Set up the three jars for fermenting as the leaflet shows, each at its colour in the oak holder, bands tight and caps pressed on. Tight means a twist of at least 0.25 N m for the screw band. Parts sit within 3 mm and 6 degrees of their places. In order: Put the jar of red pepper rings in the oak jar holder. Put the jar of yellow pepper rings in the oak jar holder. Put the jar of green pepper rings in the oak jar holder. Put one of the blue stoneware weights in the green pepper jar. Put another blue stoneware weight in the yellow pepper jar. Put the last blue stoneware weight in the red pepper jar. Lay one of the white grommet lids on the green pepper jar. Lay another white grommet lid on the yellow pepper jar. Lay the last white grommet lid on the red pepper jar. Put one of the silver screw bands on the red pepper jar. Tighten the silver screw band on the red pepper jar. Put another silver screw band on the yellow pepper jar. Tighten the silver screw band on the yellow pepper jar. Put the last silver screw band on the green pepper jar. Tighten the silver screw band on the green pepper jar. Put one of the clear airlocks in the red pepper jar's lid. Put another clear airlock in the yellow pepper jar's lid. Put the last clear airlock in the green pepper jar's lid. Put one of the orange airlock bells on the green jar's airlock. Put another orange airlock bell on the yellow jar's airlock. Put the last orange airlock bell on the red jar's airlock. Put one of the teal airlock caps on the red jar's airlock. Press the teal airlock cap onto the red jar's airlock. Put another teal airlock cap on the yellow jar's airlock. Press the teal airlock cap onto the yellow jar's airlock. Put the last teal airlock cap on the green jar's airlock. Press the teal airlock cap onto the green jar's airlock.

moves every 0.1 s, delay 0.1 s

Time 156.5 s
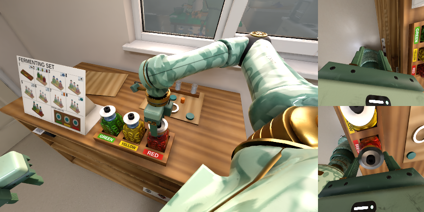C545 R494594320500600501541500591070e562535344 L414591269487598512571501571040e377514209 E460545

R500504500500556500500
R500504500500556499500
R501504500500557499500
R501504500500553499500e498498500
R501504500500533499500e498499500
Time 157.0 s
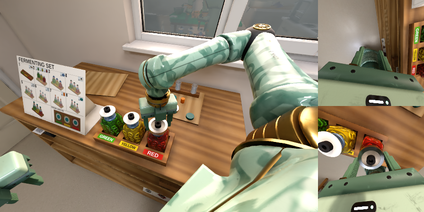C545 R494594320500600501599500512070e561530344 L414591269487598512571501571040e377514209 E460545

R501504500500513499500e499502501
Re498502501
hold
hold
R500500500500500500500
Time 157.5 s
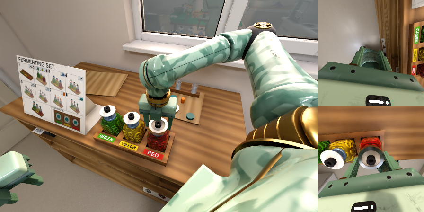C545 R494594319500600501598500482070e562530344 L414591269487598512571501571040e377514209 E460545

hold
hold
hold
R500500500500500500515
L500500500
hold
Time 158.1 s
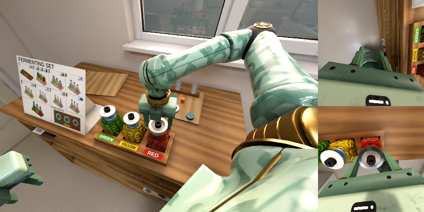C545 R494594319500600500598500482071e561530344 L414591269487598512571501571040e377514209 E460545

hold
R501500500500498500500
R501501500500481499500
R500503500500460499500
R500503499500448500500
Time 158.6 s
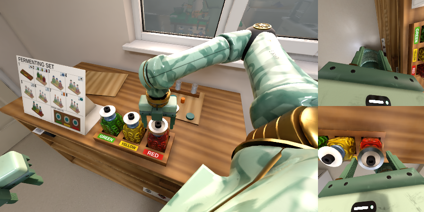C545 R494595320501600501600499501085e561530344 L414591269487598512571501571040e377514209 E460545

R500501500500445501500
R500500500499444500500
R500500500500444500500
R500500499500444500500
R500500499500444500500
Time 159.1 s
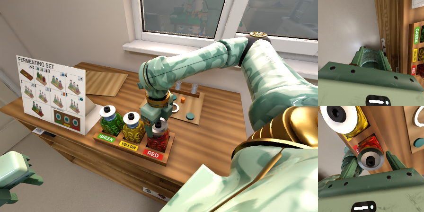C545 R494595320500600501551500586085e562535344 L414591269487598512571501571040e377514209 E460545

R500500499500445500500
R500500500500445500500
R500499500500444500500
R500499500499444500500
R501500499499444500500
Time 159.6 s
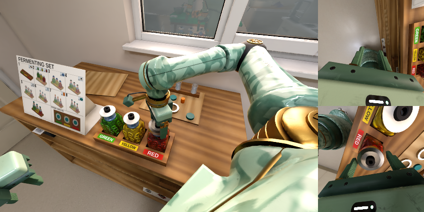C545 R494595319500600500452500588085e562540344 L414591269487598512571501571040e377514209 E460545

R501500499500445500500
R500500499500445501500
R500500499500444501500
R501500500500444500500
R501500500500444500500
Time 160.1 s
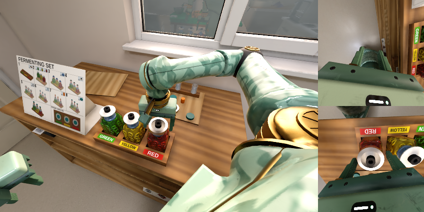C545 R494595319500600500400500504085e562545344 L414591269487598512571501571040e377514209 E460545

R500500499500444500500
R500499499500444500500
R500499500500444500500
R501500500499445500500
R501500500499445500500
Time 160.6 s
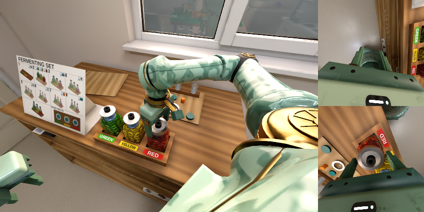C545 R494595319501600500445500416085e561550344 L414591269487598512571501571040e377514209 E460545

R500500499499446501500e499515498
R500500499500463501500
R500500500500485500500
R500499500500497500500
hold
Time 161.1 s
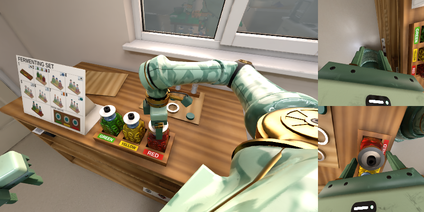C545 R494595319501600500506500400085e561554343 L414590269487598512571501571040e377514209 E460545

R501500499500500500474
hold
hold
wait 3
R500500500500502500500
R500500500500518500500
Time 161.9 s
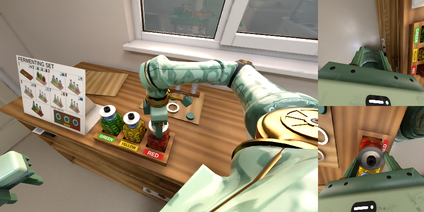C545 R494595319500600500506500400070e561554343 L414591269487598512571501571040e377514209 E460545

R500500500500539500500
R500500500501550499500
R500500500501553499500
R500500500501553500500
R500500500501553500500
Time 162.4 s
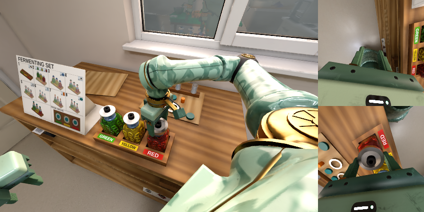C545 R494595319500600499435500424070e561550343 L414591269487598512571501571040e377514209 E460545

R500500500500553499500
R500500500500553499500
R500500500500553499500
R500501500500554499500
R500501500500554499500
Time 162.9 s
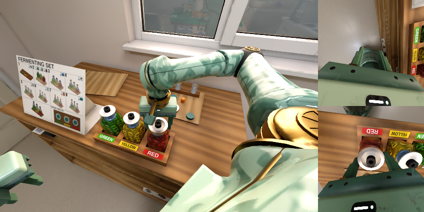C545 R494595319499600500401499511070e562545344 L414591269487598512571501571040e377514209 E460545

R501501500500553499500
R501501500500553499500
R500501500500553499500
R500501500499553499500
R500501500499553499500
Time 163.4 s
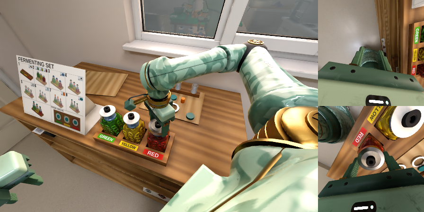C545 R494595319499600501455499589070e562540344 L414591269487598512571501571040e377514209 E460545

R501501500499553499500
R501501500499554499500
R500501500499554499500
R500501500500552500500
R501501500500543500500
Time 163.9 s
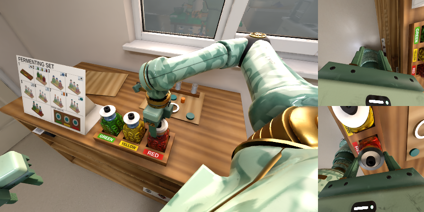C545 R494595319500600501550499587070e562536344 L414591269487598512571501571040e377514209 E460545

R501500500499532500500
R501500500500525500500
R500501500500522500500
R500501500500521500500
R501500500500521500500
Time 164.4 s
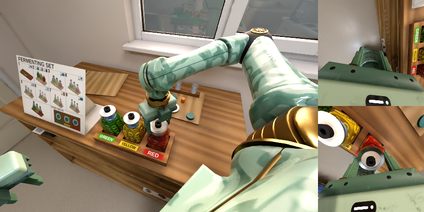C545 R494596319500600501587499549070e561533344 L414591269487598512571501571040e377514209 E460545

R500500500500496500500
hold
hold
hold
hold
R501500500500503500500
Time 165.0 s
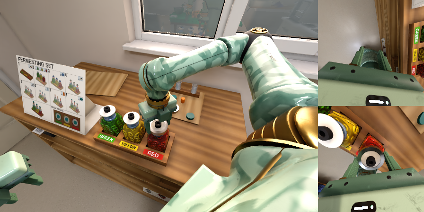C545 R494596319500600501587500549070e561533344 L414591269487598512571501571040e377514209 E460545

R500500500500507500500
R500500500500508500500
R500500500500506500500
R501500500500504500500
R501500500500504500500
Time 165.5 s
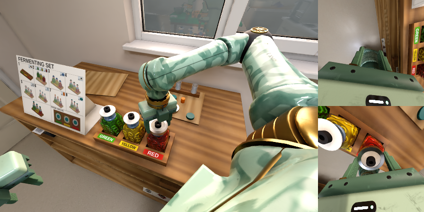C545 R494596319500600501591500541070e561533344 L414591269487598512571501571040e377514209 E460545

hold
R500500501500503500500
R500500500500500500500
hold
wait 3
R501500500500500500518
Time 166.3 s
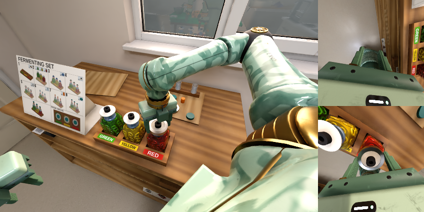C545 R494596319500600500592500540070e561532344 L414591269487598512571501571040e377514209 E460545

hold
hold
R500499499
hold
hold
R500496500
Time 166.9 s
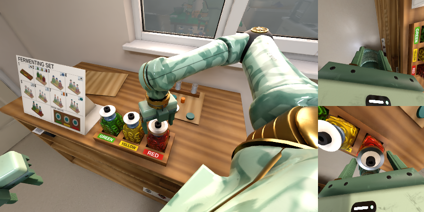C545 R494596319500600500592500540088e561532344 L414591269487598512571501571040e377514209 E460545

R500482500
R501469502500498500500
R505467512500491500500
R509474524500482500500
R512490532500473500500
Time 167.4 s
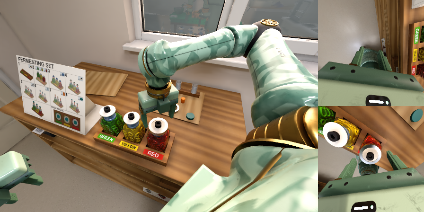C545 R495585321500600501589500545088e564528343 L414591269487598512571501571040e377514209 E460545

R513504535500468500500
R514512536500466500500
R514514535500465500500
R513515535501465500500
R513516535501465500500
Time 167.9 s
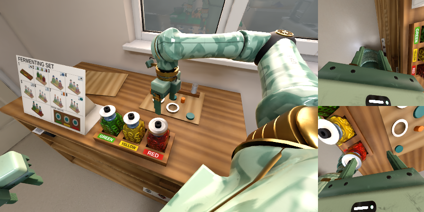C545 R501586339500600500551501586088e574534340 L414591269487598512571501571040e377514209 E460545

R513516535501465500500
R513516534501465500500
R512518533500465500500
R511521532500465500500
R510524530501465500500
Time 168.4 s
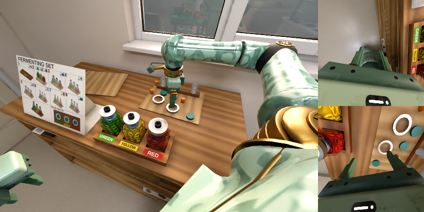C545 R508595358500600499489501599088e578540338 L414591269487598512571501571040e377514209 E460545

R509527527501467501500
R508530522501471501500
R506532516501477500500
R503528509501487500500
R501522504
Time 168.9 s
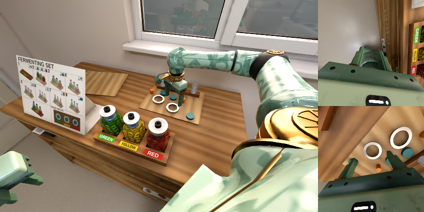C545 R513610371500600499438501579088e576546338 L414591269487598512571501571040e377514209 E460545

R500511501
hold
hold
hold
R500500500
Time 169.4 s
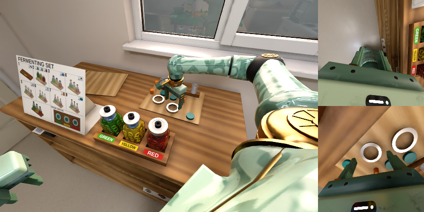C545 R513616373500600500435500576088e576548338 L414591269487598512571501571040e377514209 E460545

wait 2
R500501499
R500508499
R501515500
R501518500
R501516500
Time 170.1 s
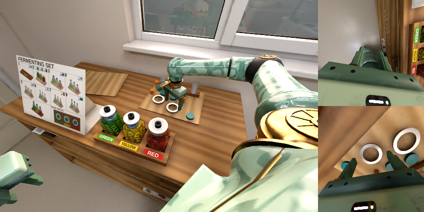C545 R513620373500600500435500576088e575549338 L414591269487598512571501571040e377514209 E460545

R501513499e498501501
R500509500
R500504500
hold
hold
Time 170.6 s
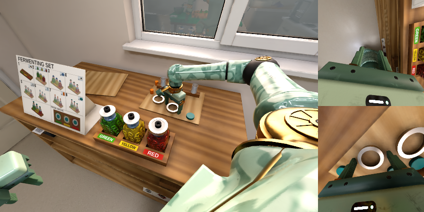C545 R513626373500600500436500576088e574550339 L414590269487598512571501571040e377513209 E460545

hold
R500500499500500500470
hold
hold
hold
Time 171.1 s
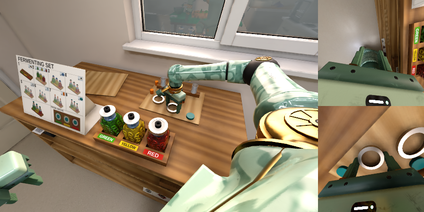C545 R513626372500600500435500576070e574550339 L414590269487598512571501571040e377514209 E460545

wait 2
R499484499
R496469497500498500500
R491462491500485500500
R486462486500470500500
R481465481500462500500
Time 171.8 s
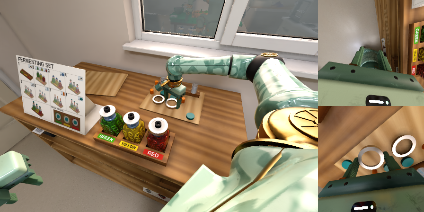C545 R511614370500600500425500566070e575547339 L414590269487598512571501571040e377514209 E460545

R477468478499459500500
R475472475499459500500
R473476474500459500500
R472479473500459500500
R471479472499458500500
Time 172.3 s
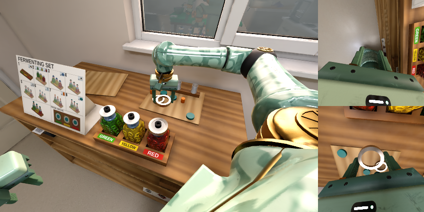C545 R498598358500600501400500496070e570544341 L414590269487598512571501571040e377514209 E460545

R471479472499458500500e475493508
R471479472500459500500
R472479472500459500500
R472480472499459500500
R471480472499459501500
